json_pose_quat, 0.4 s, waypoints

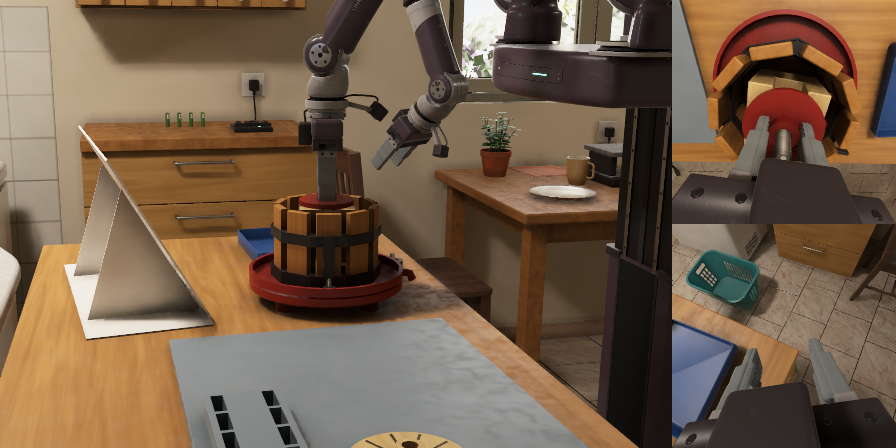R 243 -455 165, 38 -57 -73, -82 -57 1, 54. L 470 -42 183, 0 1 -100, -18 -98 -1, 34. Base. Camera 782 1371 465, -22 -95 -23, -97 23 1
{"right": {"position": [0.243, -0.455, 0.165], "rotation": [0.175, 0.824, -0.431, 0.325], "gripper": 0.054}, "left": {"position": [0.470, -0.042, 0.183], "rotation": [0.003, -0.996, 0.089, 0.000], "gripper": 0.034}, "base": [0.000, 0.000, 0.000]}

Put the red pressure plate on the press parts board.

{"left": {"position": [0.470, -0.042, 0.236], "rotation": [0.003, -0.996, 0.088, 0.000], "gripper": 0.024}}
